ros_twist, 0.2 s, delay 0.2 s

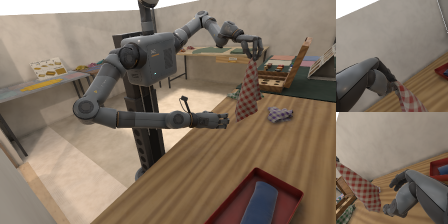R 483 -67 976, -2 94 -34, 100 2 1, 49, tips 17 14 123, 27 80 124, 6 80 124, -16 81 121. L 547 186 1183, 38 -24 -89, -90 14 -42, 0, tips 16 -39 124, 24 -51 125, 6 -51 125, -13 -48 121. Base. Camera 749 -716 1379, -58 66 -47, 78 61 -11

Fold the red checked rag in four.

right_twist: {linear: {x: 0.000, y: 0.000, z: 0.000}, angular: {x: 0.00, y: 0.00, z: 0.00}}
right_gripper: {position: 0.050}
right_thumb: {thumb_x: 0.000, thumb_y: 0.000, thumb_z: 0.000}
right_index: {index_x: 0.000, index_y: 0.000, index_z: 0.000}
right_middle: {middle_x: 0.000, middle_y: 0.000, middle_z: 0.000}
right_ring: {ring_x: 0.000, ring_y: 0.000, ring_z: 0.000}
left_twist: {linear: {x: 0.000, y: 0.000, z: 0.000}, angular: {x: 0.00, y: 0.00, z: 0.00}}
left_gripper: {position: 0.000}
left_thumb: {thumb_x: 0.000, thumb_y: 0.000, thumb_z: 0.000}
left_index: {index_x: 0.000, index_y: 0.000, index_z: 0.000}
left_middle: {middle_x: 0.000, middle_y: 0.000, middle_z: 0.000}
left_ring: {ring_x: 0.000, ring_y: 0.000, ring_z: 0.000}
cmd_vel: {linear: {x: 0.000, y: 0.000}, angular: {z: 0.00}}
